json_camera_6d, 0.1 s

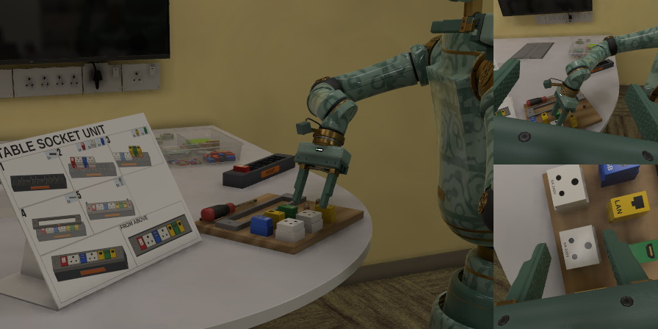R 136 76 1671, -30 93 -21, -81 -13 56, 56. L 384 -229 1394, -53 -13 84, 82 18 54, 110. Base. Camera 545, 0 -97 -23
{"right": {"position": [0.136, 0.076, 1.671], "rotation": [-0.498, -0.341, -0.798, -0.814, -0.132, 0.565], "gripper": 0.056}, "left": {"position": [0.384, -0.229, 1.394], "rotation": [0.223, -0.975, -0.007, 0.819, 0.184, 0.544], "gripper": 0.110}, "base": [0.000, 0.000, 0.000]}

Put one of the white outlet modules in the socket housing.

{"right": {"position": [0.136, 0.077, 1.672], "rotation": [-0.497, -0.341, -0.798, -0.815, -0.132, 0.564], "gripper": 0.056}, "left": {"position": [0.384, -0.229, 1.395], "rotation": [0.224, -0.975, -0.007, 0.818, 0.184, 0.544], "gripper": 0.110}, "base": [0.000, 0.000, 0.000]}
